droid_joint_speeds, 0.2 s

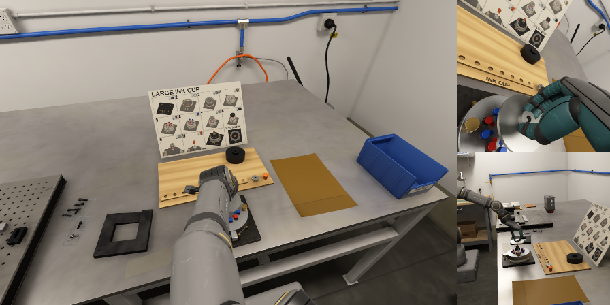R joints 66 -35 71 132 17 32 32, 415 29 130, 0 0 -100, 83 -56 0, 14, tips 12 25 104, 20 51 105, 4 53 105. Torso joints 579. Base. Camera 21 137 660, 73 -21 -65, -27 -96 0

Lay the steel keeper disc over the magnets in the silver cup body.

[0.08, 0.02, 0.15, 0.09, 0.02, -0.15, 0.04, 1.00, 0.000, 0.000, 0.000, 0.000, 0.000, 0.000, 0.000, 0.000, 0.000, 0.000, 0.000, 0.000, 0.00]
